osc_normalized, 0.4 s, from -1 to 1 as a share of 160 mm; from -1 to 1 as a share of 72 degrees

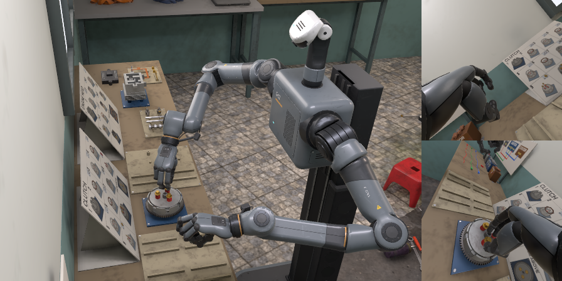R 512 -65 102, 2 6 -100, 52 85 6, 22, tips 17 27 124, 25 66 125, 6 66 124, -13 40 67. L 529 306 198, 64 -12 -75, -74 14 -66, 13, tips 17 -26 108, 26 -67 110, 6 -44 75, -13 -40 67. Base. Camera 731 1221 1154, -23 -80 -55, -97 25 4

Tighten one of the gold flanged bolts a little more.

[0.003, -0.003, -0.055, 0.000, 0.000, 0.000, 0.65, 0.001, 0.018, -0.003, -0.001, -0.028, -0.001, 0.000, -0.020, -0.001, 0.001, -0.001, 0.008, 0.000, 0.000, 0.000, 0.000, 0.000, 0.000, 0.72, 0.000, 0.000, 0.000, 0.000, 0.000, 0.000, 0.000, 0.000, 0.000, 0.000, 0.000, 0.000, 0.000, 0.000, 0.000]
